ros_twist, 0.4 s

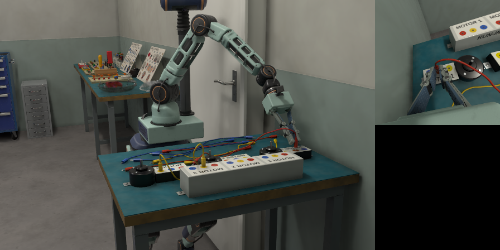R 616 317 895, 70 3 -72, 3 -100 -1, 11. Base. Camera 1827 -480 1333, -92 30 -26, 32 95 -2

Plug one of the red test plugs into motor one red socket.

twist: {linear: {x: 0.000, y: 0.000, z: -0.043}, angular: {x: -0.02, y: 0.00, z: 0.00}}
gripper: {position: 0.000}
cmd_vel: {linear: {x: 0.000, y: 0.000}, angular: {z: 0.000}}
